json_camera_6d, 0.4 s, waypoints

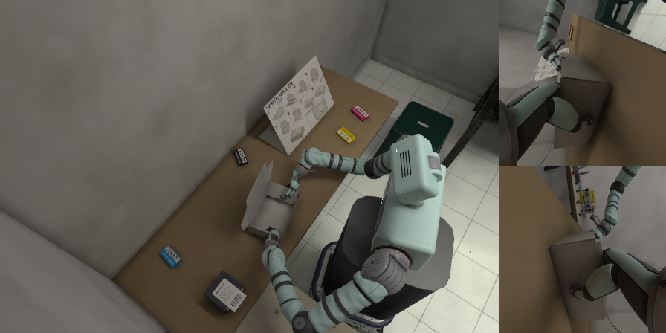R 164 117 1678, -56 52 65, -23 65 -72, 37, tips 13 24 105, 18 76 105, 3 71 105. L 76 304 1586, -38 14 91, -42 85 -31, 5, tips 11 -31 104, 18 -48 104, 3 -49 105. Base. Camera 1542, -6 -51 -86
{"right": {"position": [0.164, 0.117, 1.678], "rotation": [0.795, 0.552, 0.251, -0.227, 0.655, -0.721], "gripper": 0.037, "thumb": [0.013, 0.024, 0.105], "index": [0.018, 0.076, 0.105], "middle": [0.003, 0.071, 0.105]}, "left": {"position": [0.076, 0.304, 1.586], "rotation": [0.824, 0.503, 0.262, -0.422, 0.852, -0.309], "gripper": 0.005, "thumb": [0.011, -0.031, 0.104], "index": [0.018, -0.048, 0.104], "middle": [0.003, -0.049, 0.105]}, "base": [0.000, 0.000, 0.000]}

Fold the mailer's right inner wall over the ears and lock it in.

{"right": {"position": [0.163, 0.119, 1.685], "rotation": [0.796, 0.551, 0.250, -0.221, 0.650, -0.727], "gripper": 0.034, "thumb": [0.013, 0.026, 0.105], "index": [0.018, 0.074, 0.105], "middle": [0.003, 0.069, 0.105]}, "left": {"position": [0.076, 0.307, 1.592], "rotation": [0.814, 0.511, 0.278, -0.426, 0.849, -0.313], "gripper": 0.000, "thumb": [0.013, -0.047, 0.097], "index": [0.017, -0.040, 0.101], "middle": [0.004, -0.042, 0.102]}, "base": [0.000, 0.000, 0.000]}
